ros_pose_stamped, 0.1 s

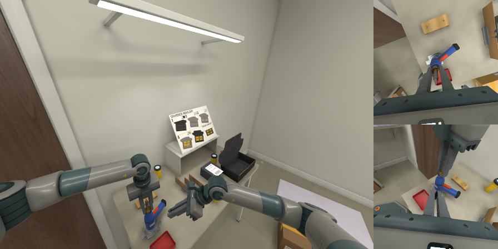R 529 -72 966, 26 69 -68, 94 -35 0, 7. L 587 32 961, 0 0 -100, 25 -97 0, 24. Base. Camera 145 -28 1566, 88 -27 -39, -29 -96 0
right_pose: {position: {x: 0.5290, y: -0.0716, z: 0.9664}, orientation: {x: -0.753, y: -0.521, z: -0.331, w: 0.228}}
right_gripper: {position: 0.0074}
left_pose: {position: {x: 0.5870, y: 0.0317, z: 0.9606}, orientation: {x: -0.992, y: -0.126, z: 0.001, w: 0.000}}
left_gripper: {position: 0.0240}
base: {forward: 0.0000, left: 0.0000, turn_left: 0.000}

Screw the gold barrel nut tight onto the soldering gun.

right_pose: {position: {x: 0.5292, y: -0.0717, z: 0.9663}, orientation: {x: -0.753, y: -0.521, z: -0.331, w: 0.227}}
right_gripper: {position: 0.0000}
left_pose: {position: {x: 0.5875, y: 0.0322, z: 0.9607}, orientation: {x: -0.990, y: 0.144, z: 0.001, w: 0.001}}
left_gripper: {position: 0.0136}
